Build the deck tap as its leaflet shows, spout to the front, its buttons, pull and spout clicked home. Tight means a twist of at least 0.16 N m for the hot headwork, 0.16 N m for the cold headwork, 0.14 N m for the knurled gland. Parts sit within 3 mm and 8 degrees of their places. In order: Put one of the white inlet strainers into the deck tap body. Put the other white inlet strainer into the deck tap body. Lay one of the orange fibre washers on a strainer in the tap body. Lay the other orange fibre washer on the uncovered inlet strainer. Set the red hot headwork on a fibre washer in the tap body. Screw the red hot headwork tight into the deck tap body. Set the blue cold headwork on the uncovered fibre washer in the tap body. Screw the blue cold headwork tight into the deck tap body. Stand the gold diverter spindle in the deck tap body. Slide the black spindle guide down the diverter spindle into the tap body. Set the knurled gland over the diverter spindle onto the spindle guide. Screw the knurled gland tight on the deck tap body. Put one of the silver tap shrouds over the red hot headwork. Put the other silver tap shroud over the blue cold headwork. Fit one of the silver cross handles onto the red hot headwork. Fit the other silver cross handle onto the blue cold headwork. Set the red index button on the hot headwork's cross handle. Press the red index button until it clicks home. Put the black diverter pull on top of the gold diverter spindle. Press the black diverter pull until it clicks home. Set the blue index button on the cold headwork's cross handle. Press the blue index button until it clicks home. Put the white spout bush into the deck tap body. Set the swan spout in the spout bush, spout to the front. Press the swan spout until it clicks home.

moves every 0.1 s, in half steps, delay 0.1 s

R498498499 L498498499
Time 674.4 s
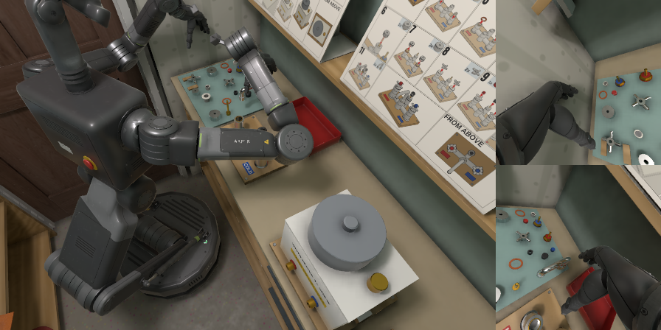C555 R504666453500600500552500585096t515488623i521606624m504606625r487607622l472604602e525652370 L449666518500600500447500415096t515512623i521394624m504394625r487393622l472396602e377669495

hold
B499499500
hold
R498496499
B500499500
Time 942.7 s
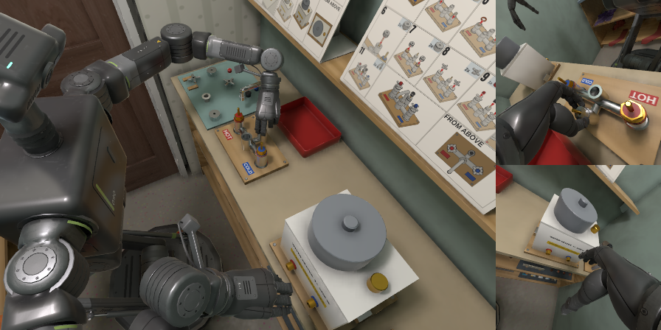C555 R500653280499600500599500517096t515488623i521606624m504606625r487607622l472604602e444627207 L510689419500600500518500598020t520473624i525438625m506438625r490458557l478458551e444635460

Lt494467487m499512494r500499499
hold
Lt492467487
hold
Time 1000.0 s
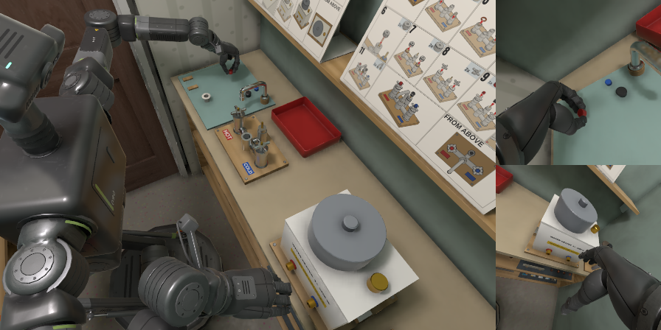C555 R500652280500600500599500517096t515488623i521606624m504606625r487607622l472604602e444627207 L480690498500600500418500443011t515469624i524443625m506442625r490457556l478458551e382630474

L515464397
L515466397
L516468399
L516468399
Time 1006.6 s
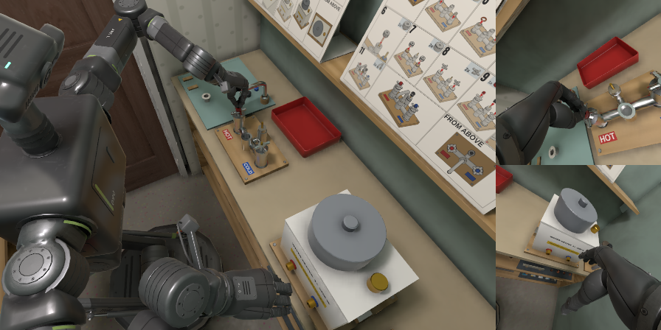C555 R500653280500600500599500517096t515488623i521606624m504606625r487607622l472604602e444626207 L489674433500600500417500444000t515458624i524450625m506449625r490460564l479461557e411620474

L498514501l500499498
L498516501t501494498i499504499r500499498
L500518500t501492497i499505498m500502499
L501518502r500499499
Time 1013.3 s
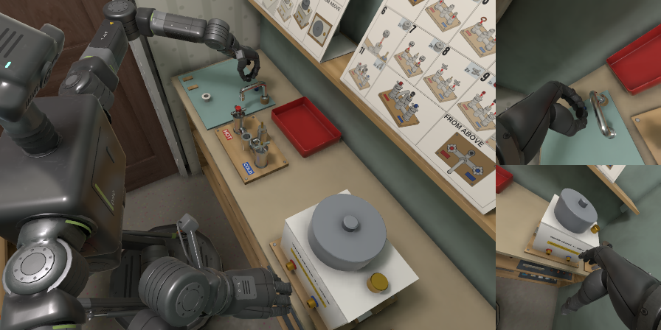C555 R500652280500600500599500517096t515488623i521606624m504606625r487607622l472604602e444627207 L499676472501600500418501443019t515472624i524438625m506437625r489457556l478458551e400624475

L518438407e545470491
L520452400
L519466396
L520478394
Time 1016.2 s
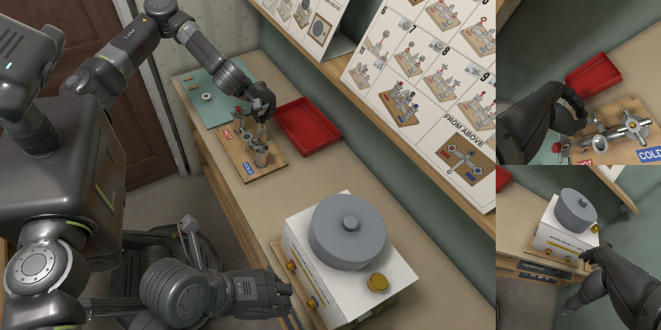C555 R500653280499600500599500517096t515488623i521606624m504606625r487607622l472604602e444627207 L510677419500600500418500443019t514472624i523439625m506437625r489457556l478458551e437615464

L498506501
L498504501
hold
hold
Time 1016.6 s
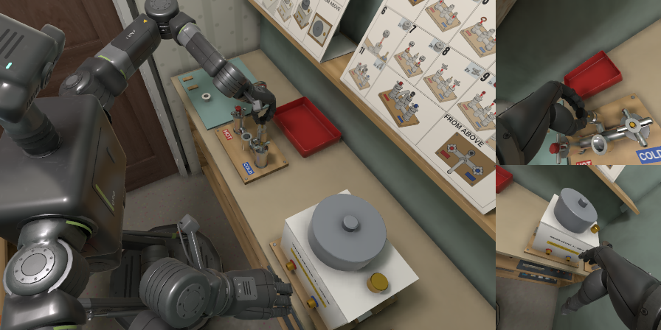C555 R500653280500600500599500517096t515488623i521606624m504606625r487607622l472604602e444627207 L510678419500600500418500443019t514472625i523439625m506437625r489457556l478458551e437616464

hold
L500506500
L500512500t501491498i499504499m500504499
Lt500497500i500501500m500501500
L498502501500502500500t500501500i500499500m500499500
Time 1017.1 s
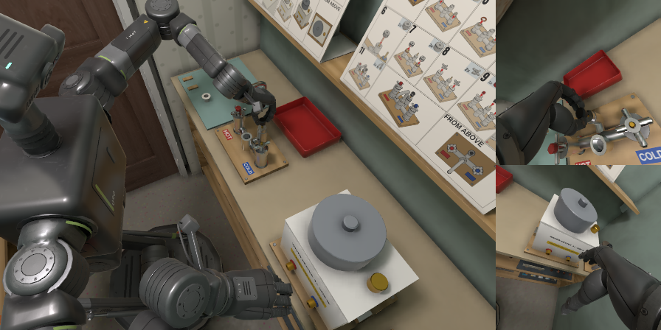C555 R500653280500600500599500517096t515488623i521606624m504606625r487607622l472604602e444627207 L510680419500600500418500443019t514472625i523438625m506437626r489457556l478458551e437616464

Lt500501500i500499500
Lt500502500i500498500m500498500
Lt500502500i500498500m500497500
Lt500504500i500495500m500495500r500501501l500501501
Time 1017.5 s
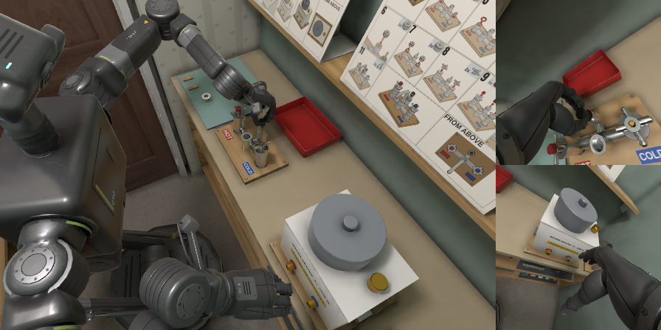C555 R500653280500600500599500517096t515488623i521606624m504606625r487607622l472604602e444627207 L510680419500600500417500444024t514474625i524436625m506435626r489457556l478458551e437616464

Lt501502500i500495500r501503503
Lr500502506l501502505
Li500498500r500501505l501501503
Ll501502503
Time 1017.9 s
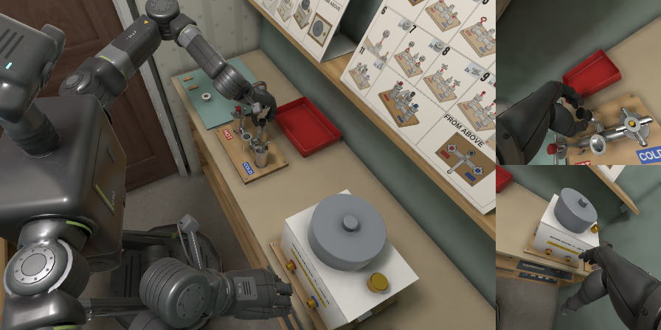C555 R500653280500600500599500517096t515488623i521606624m504606625r487607622l472604602e444627207 L510680419500600500417500444031t514477625i524432625m506430626r490460559l478460553e437616464

Lr500500502l501501504
Lr500500502
Lr500500502l500499503
L498494501r500500502l500500501
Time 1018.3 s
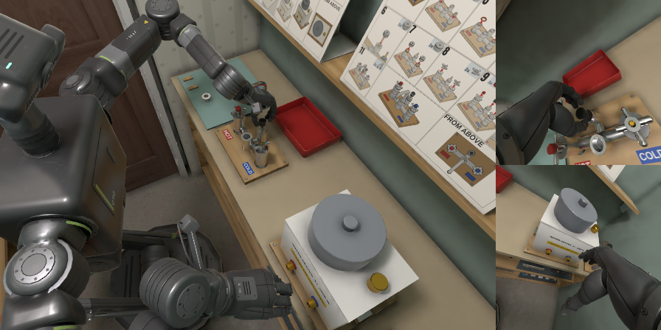C555 R500653280500600500599500517096t515488623i521606624m504606625r487607622l472604602e444627207 L510680419500600500417500444031t515477625i524431625m506430626r490460563l479461558e437616464

L498486501r500500502l500500501
L496478501t500493500i500505500m500506500
L497478503
L497484503t500493500i500505500m500506500
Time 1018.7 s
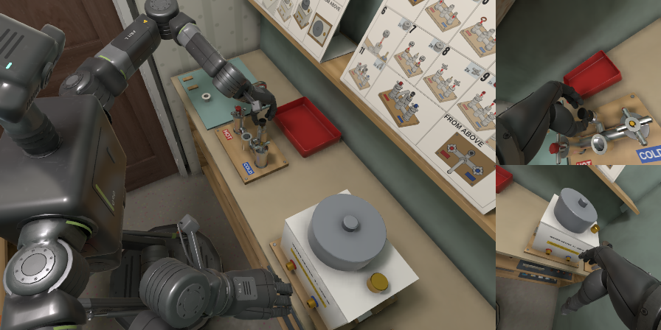C555 R500653280499600500599500517096t515488623i521606624m504606625r487607622l472604602e444627207 L510678419500600500417500444028t515475625i524432625m506431626r490460566l479461560e437616464

L498492501t500494500i500505500m500506500
Lt500494500i500505500m500506500
L500498500t500494500i500505500m500506500
Lt500494500i500505500m500506500
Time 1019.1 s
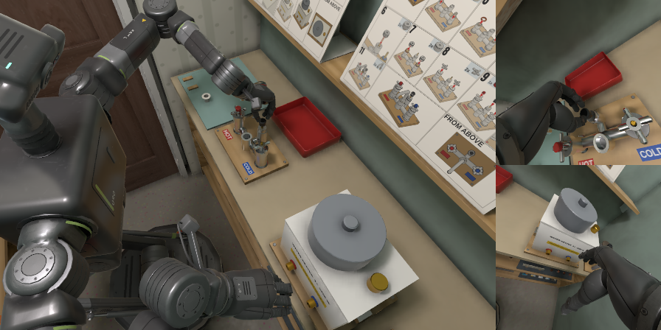C555 R500653280500600500599500517096t515488623i521606624m504606625r487607622l472604602e444627207 L510676419500600500417500444010t515465625i524440626m506441626r490460566l479461560e436615464

Lt500494500i500505500m500506500
Lt500494500i500506500m500506500
Lt500496499i500506499m500504499
L498500501t500496498i500502499
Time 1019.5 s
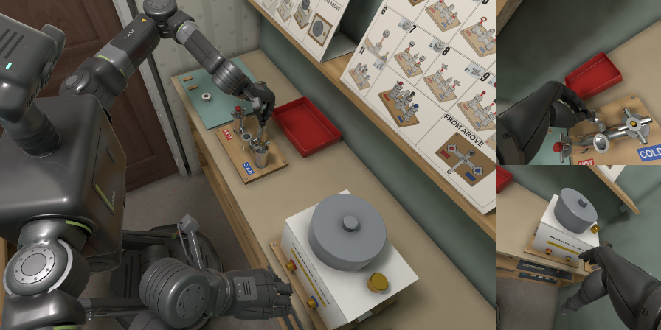C555 R500653280500600500599500517096t515488623i521606624m504606625r487607622l472604602e444627207 L510676419500600500417500444000t515459625i524445626m506447626r490460566l479461560e436615464

L498504501t501492497i499503499m500504498r500499499l500500498
L498510501t500494499i499501500m500503499r500500497l501500497
L498512501t500495499r500500497
L498514501r500500497l501499498
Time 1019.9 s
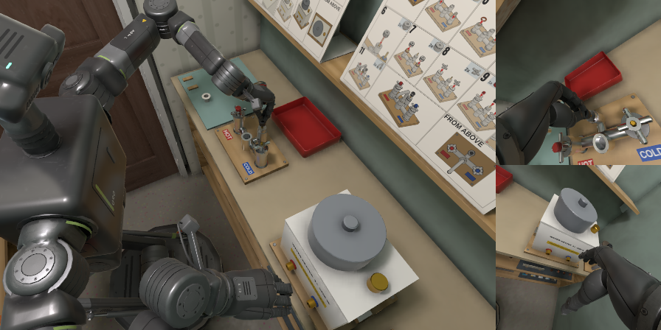C555 R500653280500600500599500517096t515488623i521606624m504606625r487607622l472604602e444627207 L510677419500600500417500444000t515457624i524448625m507449625r490460565l479461558e436615464

L499518502t501492497i500503499m499504498r500499498e502500499
L499520502t501489496i499504498m499505497r500499497l500499498
L499522502t501488496i499505498m499506497l500500498
Lr500500497l500500498
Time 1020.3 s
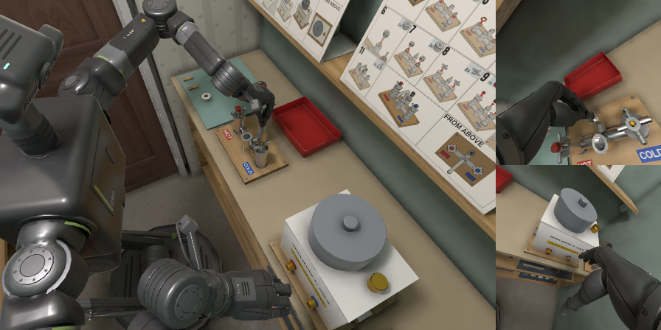C555 R499653280500600500599500517096t515488623i521606624m504606625r487607622l472604602e444627207 L510677419501600500417501444000t515456624i523448625m506449625r490459561l479460555e436615464

L499522504r500499497l500499498
Ll500499498
Lr500499498l500499498
hold
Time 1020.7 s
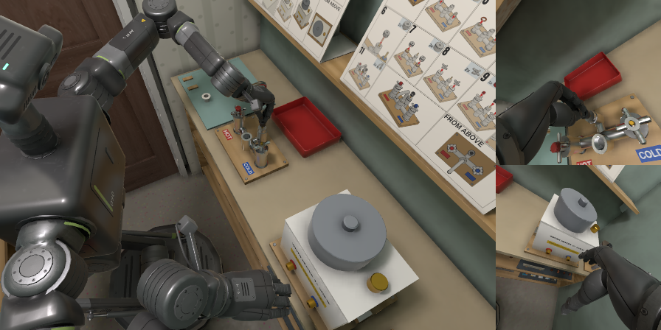C555 R499653280500600500599500517096t515488623i521606624m504606625r487607622l472604602e444627207 L510677419501600500417501444000t515455624i524448625m506449625r490458558l478459552e436615464

L499520504r500499498l500499499
L499504504
L498486509i499504498
L500468534t501497498i499499500m500500499r500501502l500501501
L498456561t500510500i500491501m501490500r500502507l501501503
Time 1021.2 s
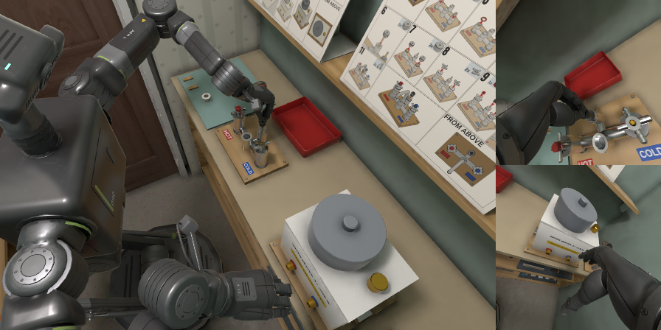C555 R500653280499600500599500517096t515488623i521606624m504606625r487607622l472604602e444627207 L509676420500600500417500444000t515455624i524448625m506449625r490457556l478458551e436615464

L493464588t500515500i501488501m500488500r500502506l501502507
L493478602t500518501i500486500m500485501e433506528
L493492609m500490500r500500502l500501504e435512526
L496500610t500506500r500500502e438516523
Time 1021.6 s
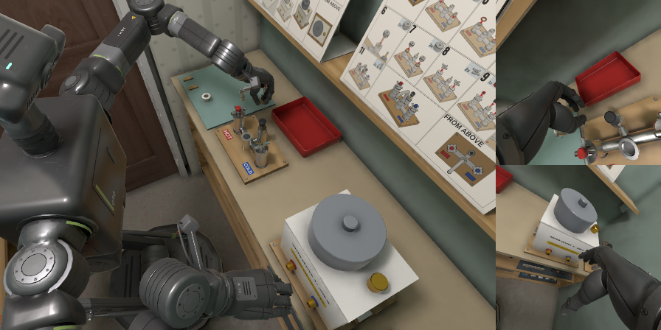C555 R500653280500600500599500517096t515488623i521606624m504606625r487607622l472604602e444627207 L509670438500600500417500444022t515471625i524434626m506434626r490460562l479460558e421616471

L495506608i500499500r500500502l500500501e443520519
L494512606r500500502l500500501e452520514
L494520604r500500502e459518510
L496528604502498499500e467516508
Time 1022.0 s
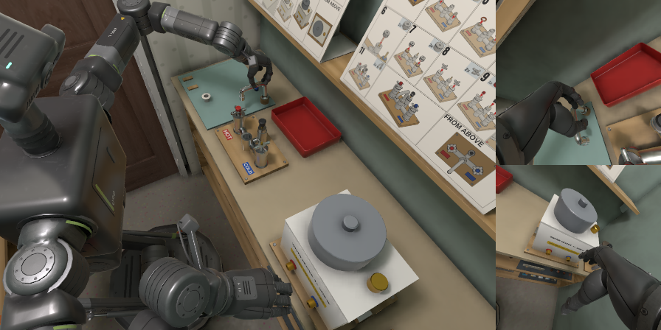C555 R500653280500600500599500517096t515488623i521606624m504606625r487607622l472604602e444627207 L508671457500600500417500444028t515475624i523431626m506431625r490460565l479461559e413619473

L495536600e475516506
L495544595e482516503
L497556587
L497564574
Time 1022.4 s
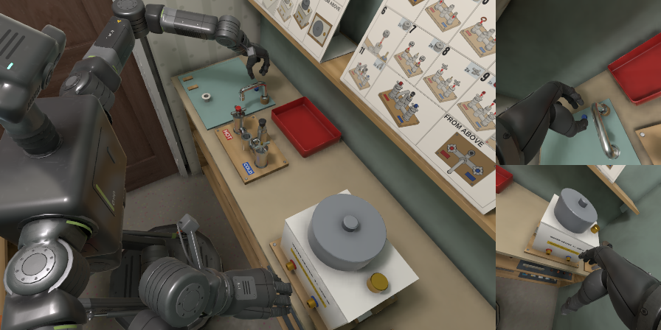C555 R500652280500600500599500517096t515488623i521606624m504606625r487607622l472604602e444627207 L506678478500600500417500444028t515475624i523432626m506431625r490460566l478461559e408622475

L497568553
L497562532
L498552515
L500536506
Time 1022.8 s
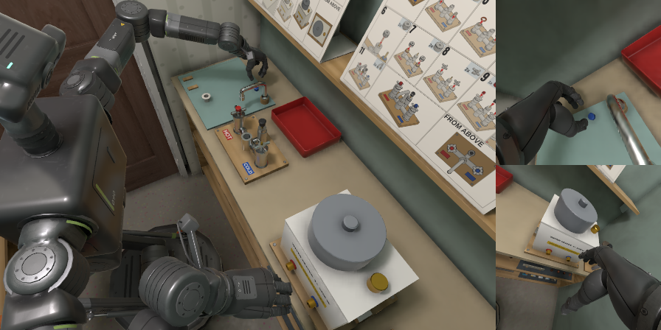C555 R500652280500600500599500517096t515488623i521606624m504606625r487607622l472604602e444627207 L506693491500600500417500444028t515475624i523432626m506431625r490460566l478461559e409626475

L500518500
hold
hold
hold
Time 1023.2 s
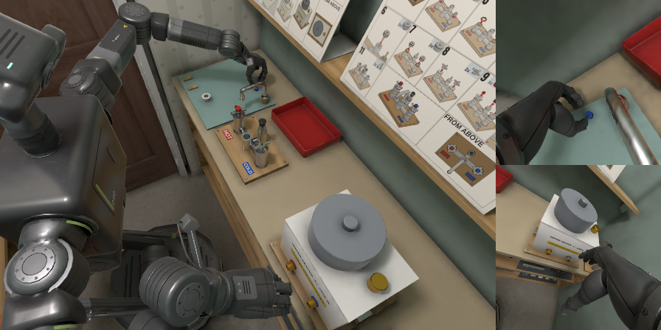C555 R500652280500600500599500517096t515488623i521606624m504606625r487607622l472604602e444627207 L506697491500600500417500444028t515475624i523432626m506431625r490460566l478461559e409626475

hold
hold
hold
L501498498
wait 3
L500512500
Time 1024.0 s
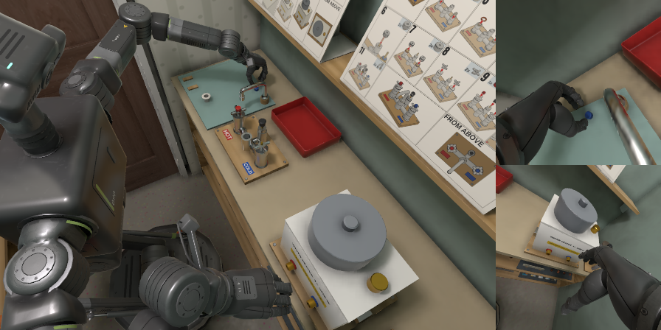C555 R500653280500600500599500517096t515488623i521606624m504606625r487607622l472604602e444627207 L506697491500600501417500443028t515475624i523432626m506431625r490460566l478461559e410626474

L500528500
L499536498
L501532498t500497500i500503500m500502500
L500524500t500495500i500505500m500505500
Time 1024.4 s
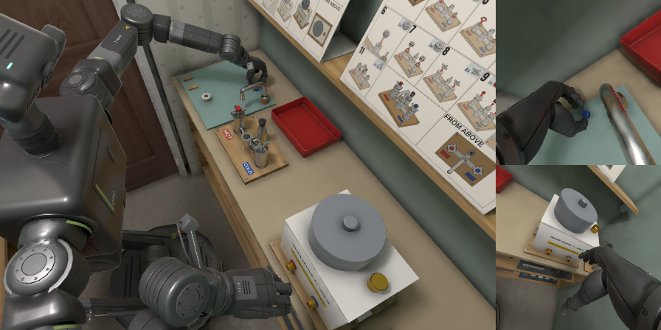C555 R500653280500600500599500517096t515488623i521606624m504606625r487607622l472604602e444627207 L506702491500600501417500444028t515475624i523432626m506431625r490460566l478461559e411628474

L500516500i500506500
L499508498t500496500i500506500m500505500
L499502498t500496500i500506500m500505500
Lt500496500i500506500m500505500
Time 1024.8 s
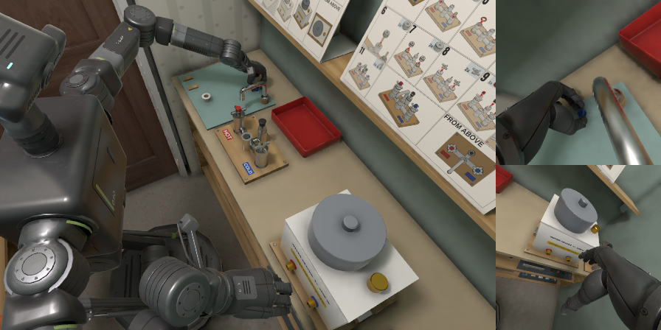C555 R500653280500600500599500517096t515488623i521606624m504606625r487607622l472604602e444627207 L506706491500600501417500444018t515470624i524438626m506436625r490460566l478461559e412629474

Lt500501500i500506500m500505500
Lt500497499i500502499m500501499
Lt501491497i499502498m500502498r500500498l501500498
Lt501485496i499503498m500503498r500500497
